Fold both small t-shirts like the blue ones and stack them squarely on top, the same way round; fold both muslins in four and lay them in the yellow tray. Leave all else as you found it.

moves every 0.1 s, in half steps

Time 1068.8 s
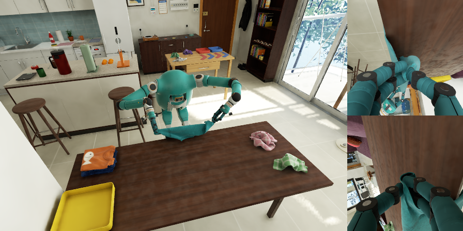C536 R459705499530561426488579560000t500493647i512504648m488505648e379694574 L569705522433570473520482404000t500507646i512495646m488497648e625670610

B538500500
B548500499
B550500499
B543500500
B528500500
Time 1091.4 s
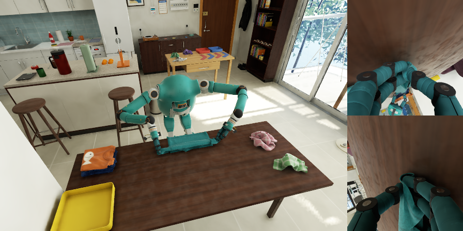C536 R465729471529566431486574565000t500493647i512504648m488505648e384703548 L574727493438565455518456412000t500507646i512495646m488497648e637679589

R501500494
hold
L502500501
hold
hold
R501482489496500500500 L504482489504500502500
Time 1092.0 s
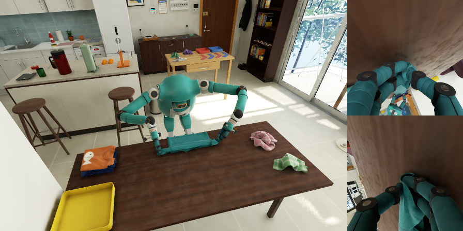C536 R465729470529566431487575565000t500493647i512504648m488505648e384703547 L574727493439565455519456412000t500507646i512495646m488497648e637679589

R503466479492500498500 L505464478510500503500
R506458473489500499500 L505456471511500504500
R506458473489500499500 L504458472511502504500
R506458473490500497500 L506456472511502504500
R506460473490500497500 L506458472511500504500
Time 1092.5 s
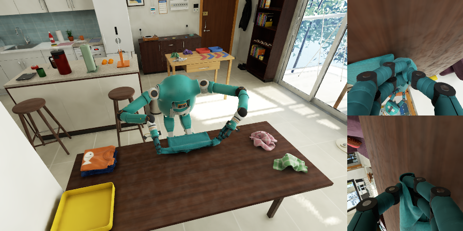C536 R466718463530559425488580559000t500494647i512504648m488505648e386701544 L576717486436567462519466408000t500507646i512495646m488497648e633678581

R506464472490500497500 L506464472508500502500
R506470472492500498500 L507470470506500501500e479486468
R505474471494500499500e515502485 L507472470504500500500
R506474469494500499500 L506472469504500500500
R506476469496500500500 L506476469504500500500
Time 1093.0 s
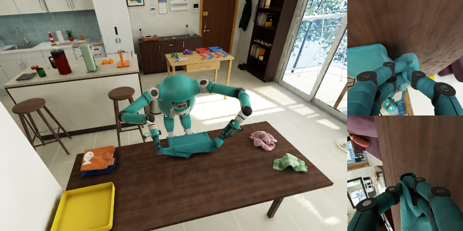C536 R468710455531554421489584553000t500494647i512504648m488505648e390701540 L578709478435568466520472406000t500507646i512495646m488497648e627676572

R506472469494500499500 L507470467504498500500
R507474470494500499500 L508472468504498500500
R506474472494500499500 L507474470
R503484481 L503484481502500501500
hold
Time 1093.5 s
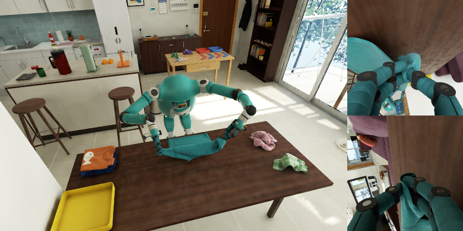C536 R470704448531550419490587549000t500494647i512504648m488505648e394700536 L579702471434568468520476405000t500507646i512495646m488497648e620674563

hold
hold
hold
hold
R498506504 L500506504498500499500
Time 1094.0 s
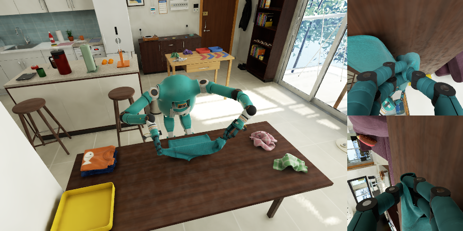C536 R470704448531550419490587549000t500494647i512504648m488505648e394700536 L579702471434568468520476405000t500507646i512495646m488497648e620673563

R498512508 L501514507496500498500
R498516508 L500516509496500498500
R497516510 L499516511496500500500
R497518519 L497518519493500501500
R494520527 L496520528491500500500
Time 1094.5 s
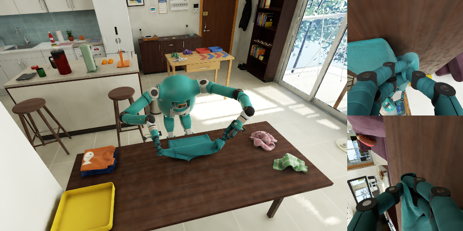C536 R469708451531550419490587549000t500494647i512504648m488505648e392701539 L578706473435568465520471406000t500507646i512495646m488497648e624676568

R492520532 L493522533491500500500
R492520532 L493522533491502500500
R494520531502500501500 L494520531491502500500
R495518529504500502500 L495520529493500501500
R494518528504500500500e490506515 L495518529495500502500
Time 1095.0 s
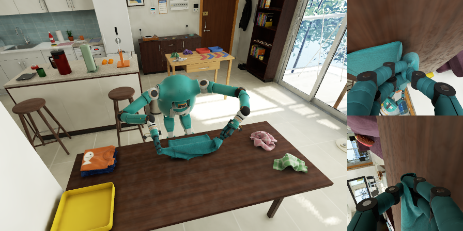C536 R467713459531551419489586550000t500494647i512504648m488505648e387702544 L577712482435565460520464409000t500507646i512495646m488497648e631678578

R494520528504500500500 L495518529495502502500
R494520527504500500500 L494520528493502501500e516498529
R494518528506500501500 L494522531493500501500e514496528
R493524530508500502500 L493524533496500500500e515500531
R494526531510500503500 L495528534496502500500e512502527
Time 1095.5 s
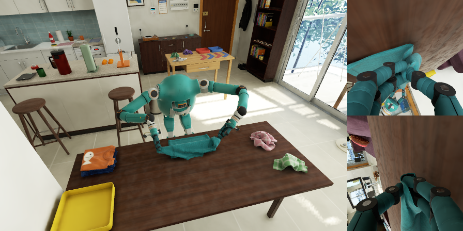C536 R466718467530555422489583554000t500494647i512504648m488505648e384702548 L575717490435562457519458411000t500507646i512495646m488497648e636677587

R493534533512500502500 L494534536496502503500
R493524530511500501500 L494526531495500502500
R494528528512500502500 L494530527
R496520520510500503500 L497522519
R497520514510500503500 L498520517
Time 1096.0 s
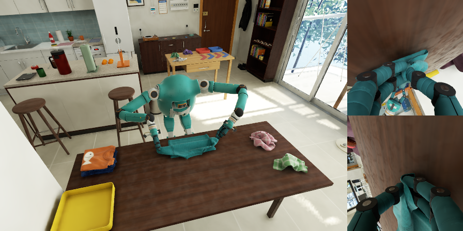C536 R464726475529563428487577562000t500494647i512504648m488505648e381701551 L574725497434560455519456412000t500507646i512495646m488497648e638679593

R498518512509500500500 L497518514
R498510508 L500510509
R498504504502500501500
L500500500
L500500500
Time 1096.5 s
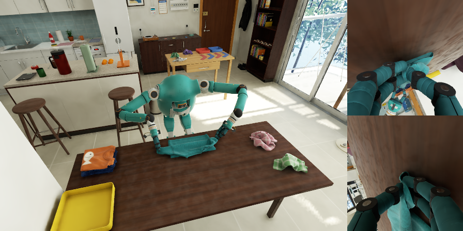C536 R464729477529566431486574565000t500494647i512504648m488505648e381701551 L573727499434560456519456412000t500507646i512495646m488497648e639679594

hold
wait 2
R500498500
Rt500511494i500491495m500492495 Lt500491495i500505497m500508496
R498496499t500500497i500502498m500502498 L503500499t500502498i500495499m500496498
Rt500489499i500512499m500512499 Lt500513499i500486500m500485499
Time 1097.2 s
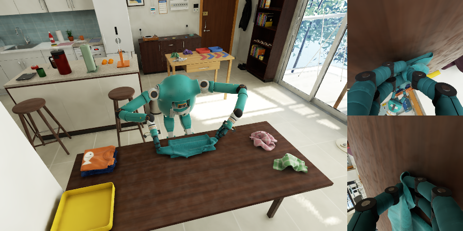C536 R463728476528566431486574565000t500493646i512506647m488506647e381701551 L574727499434560456519456412000t500508645i512493646m488495647e639679594

Rt500486499i500515499m500514499 L502500501t500515500i500485500m500483499
R500498500t500486500i500514500m500514500 Lt500514501i500488501m500484500
R500496500t500493500i500507500m500507500 L502498501499502502500t500507500m500492500
R500496500t500498500m500502500 Lt500502500
R497496501t500501500 L500500500500500500500
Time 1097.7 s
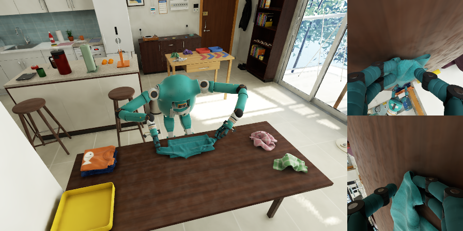C536 R463727476528566431486574565024t500479645i512519647m488520647e381700551 L574727499433560456519456412027t500523645i512479647m488479646e639679595

hold
L502500501
hold
hold
hold
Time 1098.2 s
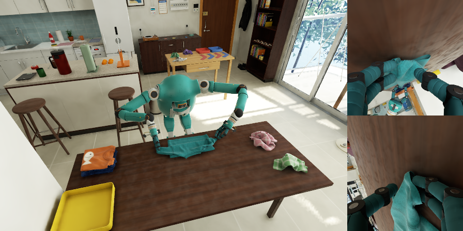C536 R463727477528566431486574565022t500480645i512519647m488519647e381700551 L574727499433560456519456412026t500522645i512479647m488479646e639679595

R487498499 L511498501
R472498501 L520494504
R467498502 L526492507
R465498501 L527494506
R466498500e478476527 L528494504
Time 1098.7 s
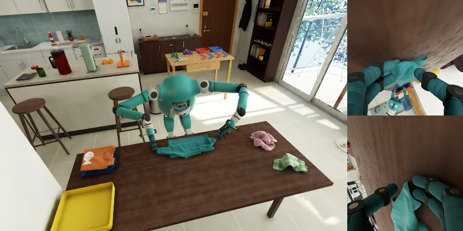C536 R456727477528566431486574565022t500480645i512519647m488519647e376694556 L580725501433560456519456412026t500522645i512479647m488479646e639678597

R469496499503500499500 L523492504501500498500
R480482496511502501500 L511480497509494491500
R492466493520502502500 L500466488518488485500
R499460493524502502500 L494462485522484480500
R500458491526502503500 L493462484522484480500
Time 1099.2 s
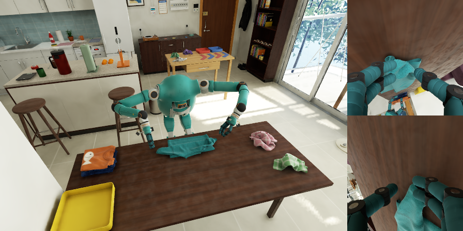C536 R452720476527576441486564576022t500480645i512519647m488519647e376687555 L582719499445572459522465409026t500522645i512479647m488479646e638673595

R502458492526502503500 L493460484522484480500
R503462495523502504500 L494462485520484481500
R502476496514502503500 L496476491511490488500
R501492498506500501500 L499492497505496496500
L500500500
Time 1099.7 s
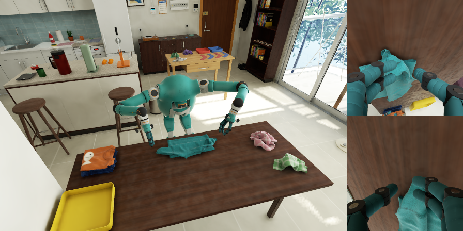C536 R452714475524584452486552584022t500480645i512519647m488519647e381685547 L581713497457582463527473408026t500522645i512479647m488479646e635669587

L500500500
hold
hold
R528498490513506501500t500491500i500508500m500508500 L482498488508494493500t500509500i500491500m500492500
R558494482528512499500t500486500i500514500m500514500 L462496474518488487500t500512500i500488500m500488500e466488438
R574494477534514500500 L453498465522484485500
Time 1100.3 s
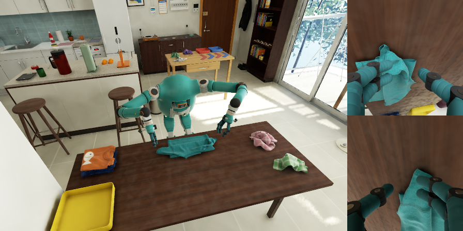C536 R460713472522590462491541591040t500471646i512528647m488528647e389688539 L576712493463587469531480407043t500531645i512471647m488471647e632668581

R572494478534514500500m500508500 L455498466521484487500m500494500
R570492481532514499500 L455496470521484487500
R570492481532514499500 L453494469520486484500
R571494480532514499500 L452496467520486484500
R566494479530512500500e586468460 L457496470519486486500
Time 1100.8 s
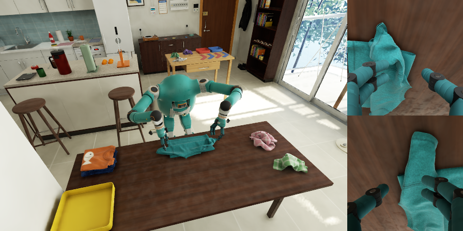C536 R479712468520597489503511599050t500466645i512533647m488533647e415688521 L564712485479596483542493410050t500534645i512467647m488467646e616665561

R541496488518508501500e552468476 L474498481512490491500
L491498495
R500498500
hold
R498502499500500500500t500504500i500496500m500496500 L498502499t500496500i500504500m500504500
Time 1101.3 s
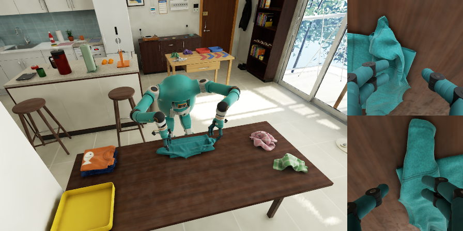C536 R482711467519598494505506600050t500466645i512533647m488533647e422684518 L562711484482597485545495411050t500534645i512467647m488467646e610664556

R492510502504502502500t500505500i500495500m500495500 L492506498504500497500t500495500i500505500m500505500
R486516504508506507500t500505500i500495500m500495500e497494501 L484510496506500494500i500505500
R485520503510508508500t500505500i500495500m500495500e497490501 L478514495507500492500t500498500i500501500m500501500
R485520503510508508500t500505500i500495500m500495500e500494500 L478514495506500494500t500496499i500503499m500503499
R484520505510508508500t500501500i500499500m500499500e501492498 L478512495507500495500t500497500i500502500m500502500
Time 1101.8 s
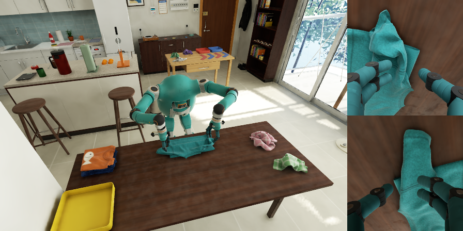C536 R478716468513599500511499599035t500474645i512526647m488526647e421682518 L557714482487599491545497411039t500528645i512472646m488472646e605665552

R484520505510506508500t500504499i500496499m500496499e501490498 L481512494508500493500t500497500i500503500m500502500
R482520504510506508500t500502500i500497500m500498500e500494500 L478514495507500492500t500494499i500506499m500505499
R484520505510508508500t500504499i500496499m500497499e499498502 L478514495507500492500t500499500i500501500m500501500
R485520503507508508500t500507498i500494499m500495499e504498497 L480514496507500492500t500501500
R485520503507506508500t500501500i500499500m500499500 L482512495507498492500t500503501
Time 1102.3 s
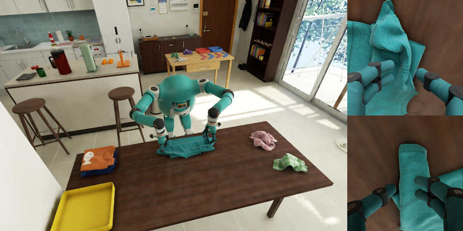C536 R474721469506600507518492598025t500479644i512521646m488521646e422681518 L552718481494600498545501411034t500526645i512475646m488475646e596665547

R492512502506504506500t500498501i500501501m500501501 L489508496
Rm500502501 Li500499500
R500500500500500500500 L500500500
Ri500501500
hold
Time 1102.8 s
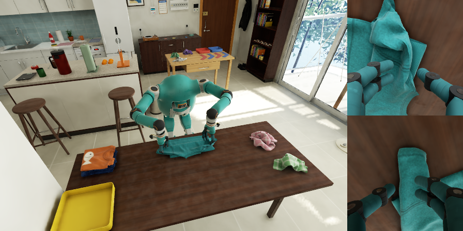C536 R473722469505599509519490598030t500476645i512523647m488523647e422681518 L551719481495600498545501411036t500527646i512474646m488475646e593665546

hold
hold
L499500497
R501500498
hold
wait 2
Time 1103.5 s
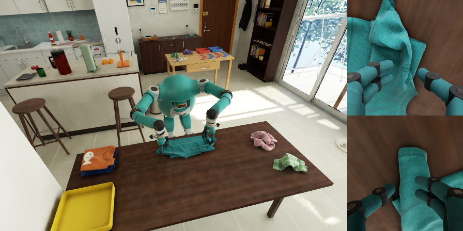C536 R473722469505599509519490598030t500476645i512523647m488523647e422681518 L551719481495600498545501411036t500527646i512474646m488475646e593665545

R500514500 L500510500
R500526500 L500520500
R500532500 L500524500
R502530501 L500524500
R499530502 L502524501
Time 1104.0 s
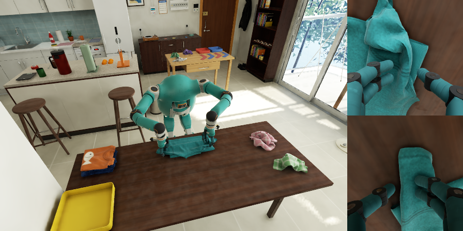C536 R473729469505599509519490598030t500476645i512523647m488523647e422685518 L551724481495600498545501411036t500527646i512474646m488475646e593668545

R500528500 L500522500
R500516500 L500512500
hold
hold
hold
Rt500499501 L500506500
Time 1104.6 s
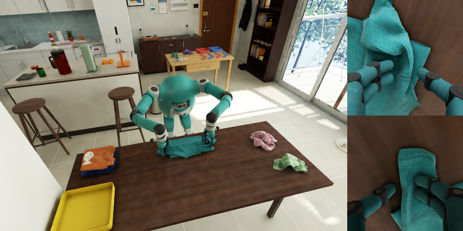C536 R473731469505600508519491598029t500477645i512523647m488523647e421686519 L551726481495600498545501411036t500527646i512474646m488475646e593669545

L500510500
L501508498
hold
Rt500498501
hold
Rt500502501i500495500m500496500 Lt500496500i500504500m500503500
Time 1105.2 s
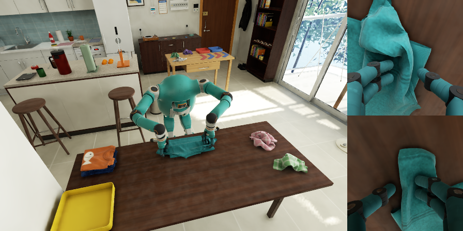C536 R473731469505600508519491598029t500477645i512523647m488523647e421686519 L551727481495600498545501411036t500527646i512474646m488475646e593670545

R501508503t500504501m500495500 Lt500495500i500505500m500504500
R502508505t500504500i500495500m500495500 Lt500495500
Rt500505500i500495500m500495500 Lt500495500i500505500m500504500
R501510507t500506500i500495500m500495500 Lt500495500i500505500m500504500
R501508507i500495500m500495500 Lt500495500m500504500
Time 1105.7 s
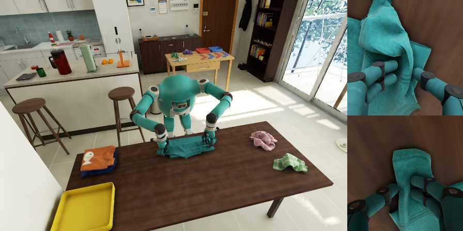C536 R473731470505600508519491598017t500482646i512516647m488516647e421686519 L551727481495600498545501411021t500519646i512481646m488480646e593670545

R501508507t500505500i500495500m500495500 Lt500495500i500505500m500504500
R501508507t500505500i500495500m500495500 Lt500495500i500505500m500504500
R501508507t500505500i500495500m500495500 Lt500495500m500504500
R499508506t500505500i500495500m500495500 Lt500495500i500505500m500504500
R500508504t500505500i500495500m500495500 Lt500495500i500505500m500504500
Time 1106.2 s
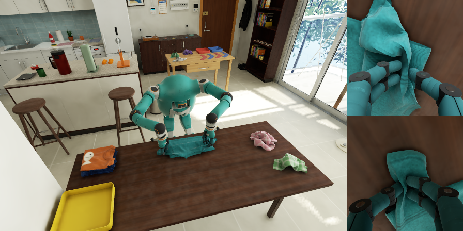C536 R474731471505599509519490598004t500489645i512510646m488509647e420686519 L551727481495600498545501411008t500512646i512488647m488486646e593670545

R500508504t500505500i500495500m500494500 Lt500495500i500505500m500504500
R500508504t500505500m500494500 Lt500495500i500505500m500504500
R500508504t500505500i500496501m500494500 Lt500495500i500505500m500504500
R500508504t500504499i500495500m500494499 Lt500495500i500505500m500504500
R500510504t500502499i500495500 Lt500494500i500505500m500505500
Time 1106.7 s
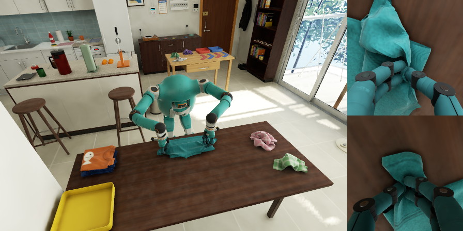C536 R474731472505600509519491598000t500490647i512506647m488505648e420686519 L551727481495600498545501411000t500507646i512493647m488490647e593670545

Rt500504498i500498499m500496498 Li500506499m500505500
Rt500509497i500496498m500493497 Lt500497499i500507499m500506500
Rt500513495i500493497m500490496 Lm500507499
Rt500515493i500491496m500488494 Li500504498m500508499
Lt500493497i500505497m500504498
Rm500489495 Lt500489495i500508496m500506497
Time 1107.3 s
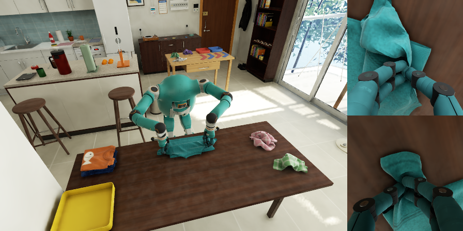C536 R474731472505599509519490598000t500491646i512504646m488504647e420686519 L551727481495600498545501411000t500507647i512494648m488494648e593670545

Lt500485493i500511495m500509495
Lt500484493i500513495m500510495
hold
Lt500485493
R499508502500500500500
R497504496491498500500 L502502496492502498500
R498500492480496498500 L503502495480502496500e524486511
R496494486472496496500 L503502495473504494500
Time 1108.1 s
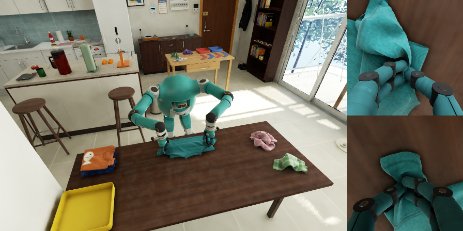C536 R474731471505600502518497598000t500491646i512503646m488504648e417687520 L551728480497600492545494411000t500506647i512495648m488494647e596669546

R496492486470496497500 L506500494473504494500
R497490485470496497500 L506502494473502494500
R498488487471496498500 L506502494473502494500
R498492492480498498500 L502502496481502497500
hold
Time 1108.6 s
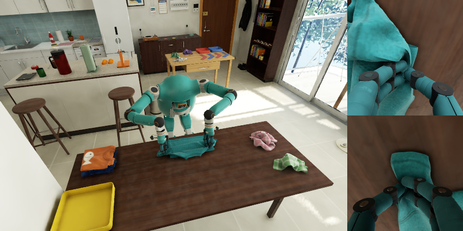C536 R473728468508597477515521597000t500492646i512503646m488504648e409686524 L552728478501595469541471414000t500506647i512495648m488494647e603667551

hold
hold
R500500500
hold
B507500500
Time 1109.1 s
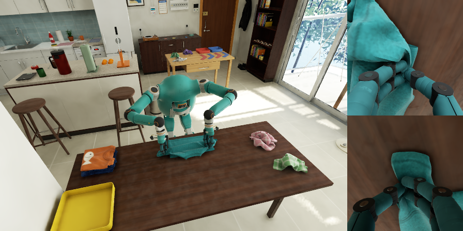C536 R473728468508597477515522596000t500492646i512503646m488504648e409686524 L552728478501595469541471414000t500506647i512495648m488494647e603667551

B522500500
B537500501
B547500501
B548501501
B540501500
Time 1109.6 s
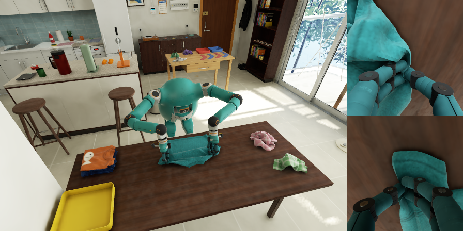C536 R478729446508597477515522597000t500492646i512503646m488504648e413686505 L557728457501595469542471414000t500506647i512495648m488494647e607667532

B525500500
hold
L497494505
L500496504498500499500
hold
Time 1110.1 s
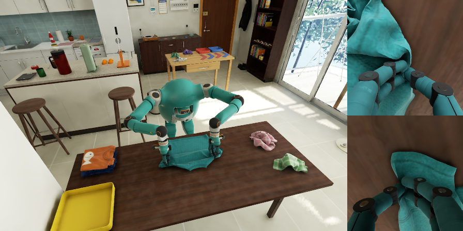C536 R479728443508597477515522596000t500492646i512503646m488504648e415686499 L558728454501595468541471414000t500506647i512495648m488494647e609667526

hold
hold
L499498502
hold
hold
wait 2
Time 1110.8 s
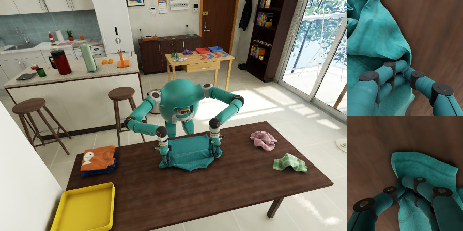C536 R479728443508597477515522597000t500492646i512503646m488504648e415686499 L558728453501595468541471414000t500506647i512495648m488494647e609667526

B507500500
B521500500
B537500500
B548500501
B552500501
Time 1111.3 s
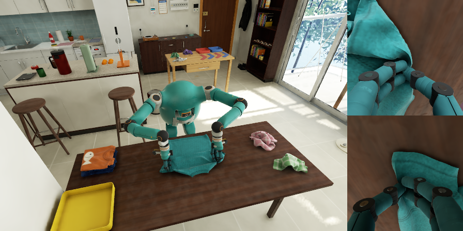C536 R482728430508597477515522596000t500492646i512503646m488504648e417686485 L561728440501595468542471414000t500506647i512495648m488494647e612667513

B549500500
B538500500
B522500500
hold
hold
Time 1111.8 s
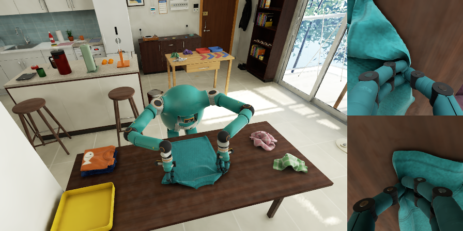C536 R486729412508597477515521597000t500492646i512503646m488504648e421686469 L564728423501595469542471414000t500506647i512495648m488494647e615667496

hold
hold
hold
hold
hold
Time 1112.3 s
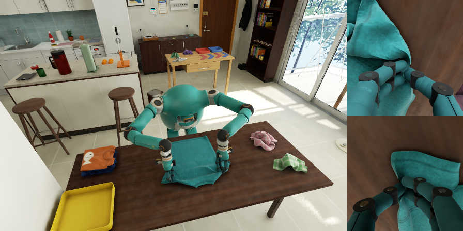C536 R485728413508597477515522597000t500492646i512503646m488504648e421686469 L564728424501595468542471414000t500506647i512495648m488494647e615667497

hold
R500502496498500499500 L503502495496500500500
R500504491494500499500 L505504491492500498500
R501504487492500498500 L506506489492500498500
R501504487494500499500 L504506489492500498500
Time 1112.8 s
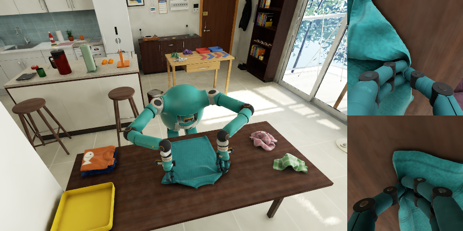C536 R486729412509596474515525596000t500492646i512503646m488504648e420687470 L565728422502593464541467415000t500506647i512495648m488494647e616667497

R500504488494500499500 L507506488492500498500
R501506489492500498500 L507504488490502497500
R500504488492500498500 L506504489489502499500
R500504488494500499500 L506504489491500500500
R499502493496500500500 L504504493
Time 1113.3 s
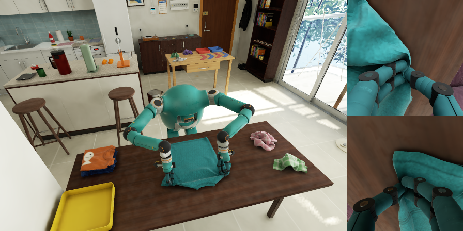C536 R486730408510594468515530594000t500492646i512503646m488504648e420688470 L566729419503590457540459418000t500506647i512495648m488494647e617669498

L499502497498500499500
hold
hold
hold
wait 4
Rt500511495i500496498m500491496 L501498498t500488494i500510495m500508496
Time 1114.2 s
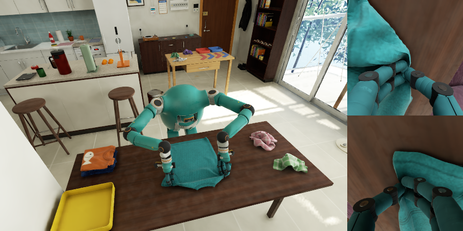C536 R486730408510594467515531594000t500492646i512503646m488504648e420688470 L566730419504590456540458418000t500506647i512495648m488494647e617669498

R500498500t500502498i500504500m500501498 Lt500499496i500500497m500499498
Rt500491499i500514501m500512499 L501498498t500511498i500489498m500490499
R501496498t500487500i500516501m500515499 L500498500t500515499i500486499m500487500
Rt500486500i500515501m500515500 L500496500t500516500i500485500m500486500
Rt500493500i500508500m500509500 L500496500t500508500i500492500m500492500
